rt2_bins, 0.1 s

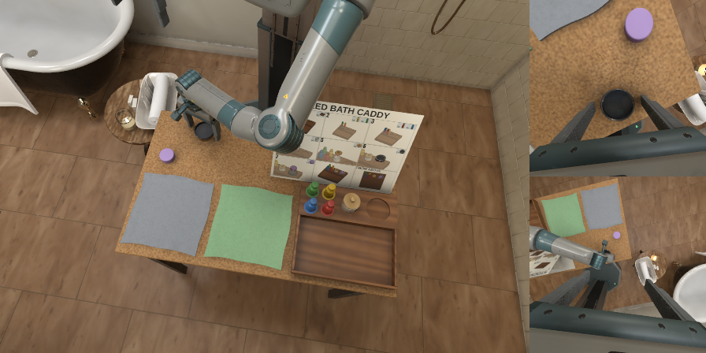R 390 -177 1301, 0 0 -100, 0 -100 0, 128. L 388 -87 821, 0 0 -100, 1 -100 0, 106. Base. Camera 824 390 1858, -34 -17 -92, -49 87 2

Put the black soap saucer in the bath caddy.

0 128 128 128 128 128 128 0 128 128 127 128 128 128 123 128 128 128
